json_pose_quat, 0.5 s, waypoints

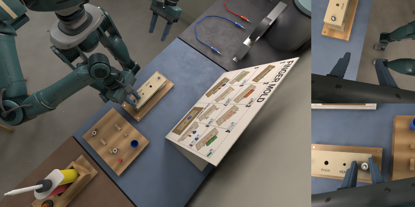R 466 -154 83, 44 9 -90, 18 -98 -1, 26. L 375 121 149, -5 -50 -87, -100 10 0, 56. Base. Camera 674 -281 672, -22 26 -94, 80 59 -2
{"right": {"position": [0.466, -0.154, 0.083], "rotation": [0.024, -0.970, -0.086, -0.227], "gripper": 0.026}, "left": {"position": [0.375, 0.121, 0.149], "rotation": [0.191, 0.649, -0.716, 0.173], "gripper": 0.056}, "base": [0.000, 0.000, 0.000]}

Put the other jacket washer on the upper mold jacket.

{"right": {"position": [0.461, -0.170, 0.105], "rotation": [0.013, -0.973, -0.038, -0.228]}, "left": {"position": [0.375, 0.120, 0.150]}}
